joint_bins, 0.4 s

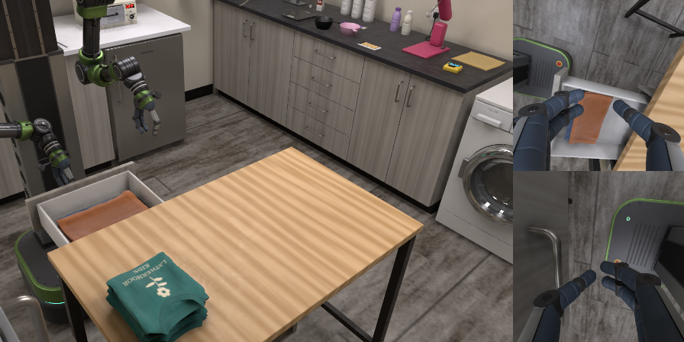R joints -94 -29 101 -57 -72 -80, 188 -32 720, 24 5 -97, -94 -23 -24, 6, tips 0 -12 145, 12 11 146, -12 11 147. L joints 2 -27 143 -8 -70 -168, 366 244 964, 13 0 -99, 96 24 13, 39, tips 0 28 145, 12 -27 147, -12 -27 146. Torso joints 667. Base. Camera 1804 -473 1851, -63 55 -56, 63 77 5

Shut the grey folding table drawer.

136 132 121 121 132 129 0 128 133 126 128 124 127 128 124 127 128 128 128 128 128 128 78 128 128 128 128 128 128 128 128 128 128 128 128 128
